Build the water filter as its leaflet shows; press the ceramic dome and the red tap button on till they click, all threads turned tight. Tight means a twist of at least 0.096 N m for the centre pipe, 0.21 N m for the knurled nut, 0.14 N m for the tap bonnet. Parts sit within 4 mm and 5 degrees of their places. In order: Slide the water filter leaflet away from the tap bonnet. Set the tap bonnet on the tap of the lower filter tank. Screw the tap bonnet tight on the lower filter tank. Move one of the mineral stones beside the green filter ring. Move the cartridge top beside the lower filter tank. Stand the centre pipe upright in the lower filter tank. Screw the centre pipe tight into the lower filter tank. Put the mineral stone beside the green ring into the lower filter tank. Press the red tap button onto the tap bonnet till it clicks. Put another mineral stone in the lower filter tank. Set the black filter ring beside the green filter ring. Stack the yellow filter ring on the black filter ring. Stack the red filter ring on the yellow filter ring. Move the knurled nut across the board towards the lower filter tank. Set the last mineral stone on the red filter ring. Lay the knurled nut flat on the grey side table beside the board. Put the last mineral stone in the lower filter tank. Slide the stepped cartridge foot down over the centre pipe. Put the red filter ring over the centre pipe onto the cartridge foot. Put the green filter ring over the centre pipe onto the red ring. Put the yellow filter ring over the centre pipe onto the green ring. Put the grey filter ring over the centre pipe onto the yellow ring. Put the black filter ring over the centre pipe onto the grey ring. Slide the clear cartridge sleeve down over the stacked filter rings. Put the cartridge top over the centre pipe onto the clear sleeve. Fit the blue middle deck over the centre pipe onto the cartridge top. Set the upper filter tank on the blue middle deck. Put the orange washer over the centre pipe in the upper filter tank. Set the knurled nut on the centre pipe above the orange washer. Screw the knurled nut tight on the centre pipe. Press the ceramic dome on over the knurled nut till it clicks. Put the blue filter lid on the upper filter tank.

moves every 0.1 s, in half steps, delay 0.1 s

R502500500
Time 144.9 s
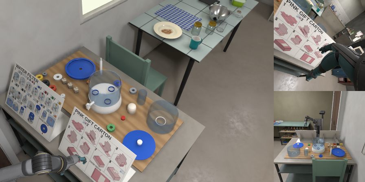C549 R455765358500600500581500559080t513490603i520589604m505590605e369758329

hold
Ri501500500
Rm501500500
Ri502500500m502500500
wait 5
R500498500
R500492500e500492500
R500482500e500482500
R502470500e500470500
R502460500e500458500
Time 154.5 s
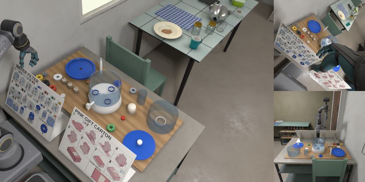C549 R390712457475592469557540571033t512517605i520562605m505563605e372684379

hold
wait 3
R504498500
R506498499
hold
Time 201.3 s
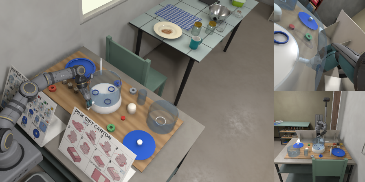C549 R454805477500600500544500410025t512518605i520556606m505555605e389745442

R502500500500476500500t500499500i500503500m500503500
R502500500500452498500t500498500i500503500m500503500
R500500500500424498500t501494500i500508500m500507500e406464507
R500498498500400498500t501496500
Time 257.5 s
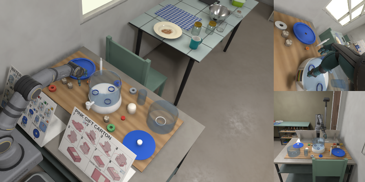C549 R443784506508600498523500597071t513497605i520582606m506581606e405706416

R441628561501450510500
R446620555499456508500
R453606546501460506500
R462584535501470506500
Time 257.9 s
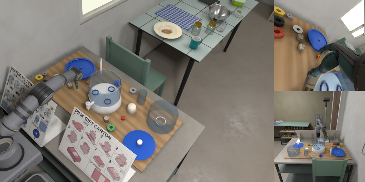C549 R433803517503600500496500600071t513497605i520582606m506581606e413723423

R473562525500478504500
R484538516500486504500
hold
hold
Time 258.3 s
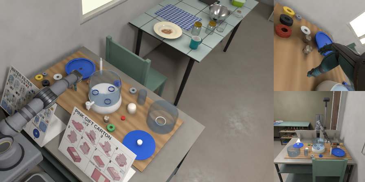C549 R428814522500600500481500598071t513497605i520582606m506581606e415736428

hold
hold
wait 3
B500501500
B499510500
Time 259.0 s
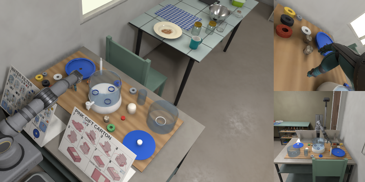C549 R428815522500600500480500598071t513497605i520582606m506581606e415737428

B498525500
B497538500
B497542500
B498535500
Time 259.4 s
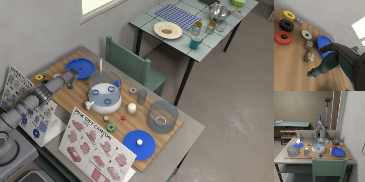C549 R419815528500600500480500598071t513497605i520582606m506581606e408737433

B499519500
R505498495500500500500
B500500500
R502498498 B500501500
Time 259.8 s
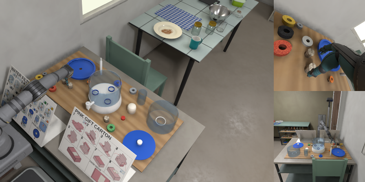C549 R413815532500600500480500598071t513497605i520582606m506581606e400737438

B500503500
B499504500
B499505500
B500506500
